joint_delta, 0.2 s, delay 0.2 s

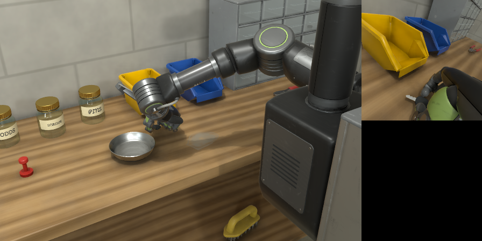R joints 107 -2 63 76 76 88 -23, 552 70 18, 38 15 -91, 33 -94 -2, 8, tips 18 33 98, 21 63 97, 6 50 63, -12 47 57, -25 44 53. Torso joints 710. Camera -329 476 575, 77 -42 -49, -49 -87 -2

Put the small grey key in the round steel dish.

R544508529538507495419492t501504498i500496498m500501499r500501499l500501499
